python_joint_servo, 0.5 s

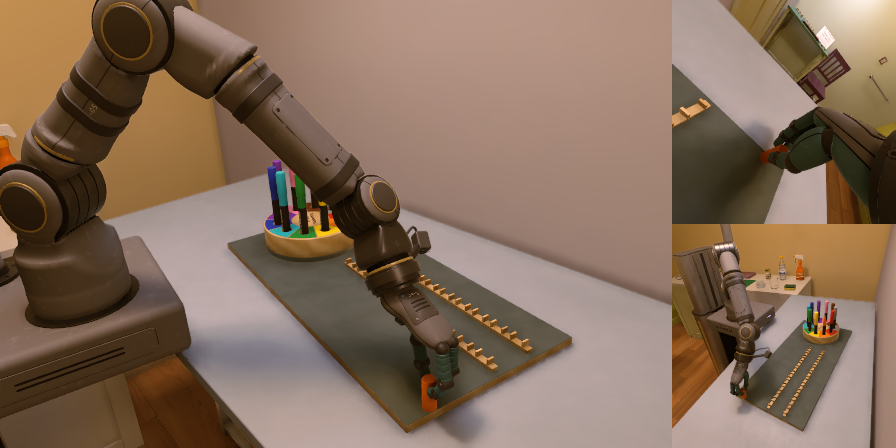R joints 42 36 3 104 114 -32 -75, 385 -367 52, 0 0 -100, 0 -100 0, 9, tips 13 29 104, 17 49 105, 3 52 105. Torso joints 552. Base. Camera 63 -745 474, 44 80 -40, 86 -51 -7
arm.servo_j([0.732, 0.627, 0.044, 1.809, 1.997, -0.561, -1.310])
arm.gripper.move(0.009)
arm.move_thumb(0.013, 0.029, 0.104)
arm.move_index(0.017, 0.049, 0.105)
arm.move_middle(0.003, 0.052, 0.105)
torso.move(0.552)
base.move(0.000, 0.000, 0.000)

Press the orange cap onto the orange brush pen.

arm.servo_j([0.714, 0.493, 0.113, 1.864, 2.089, -0.664, -1.372])
arm.gripper.move(0.000)
arm.move_thumb(0.013, 0.036, 0.102)
arm.move_index(0.018, 0.046, 0.104)
arm.move_middle(0.003, 0.048, 0.104)
